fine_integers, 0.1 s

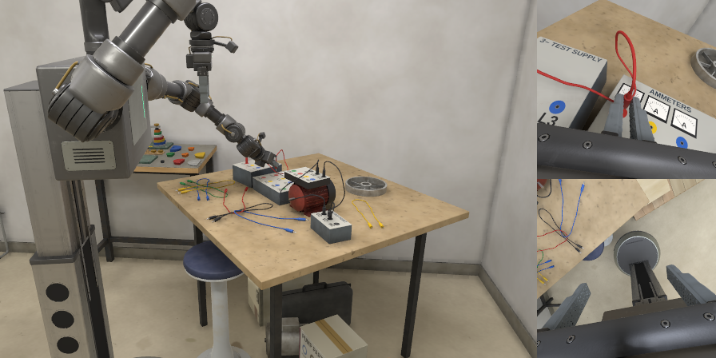R 311 55 524, 0 0 -100, 0 -100 0, 110. L 583 669 116, 61 55 -57, 67 -74 0, 10. Base. Camera 366 -1183 709, 10 94 -34, 99 -10 0
31103,5522,52391,-31414,-17,-17,11000,58277,66929,11639,-23507,-9104,-12296,1049,0,0,0

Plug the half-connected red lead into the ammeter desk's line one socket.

31185,5480,52368,-31410,-16,-8,11000,58299,66840,10539,-23504,-9086,-12276,17,-4,0,2
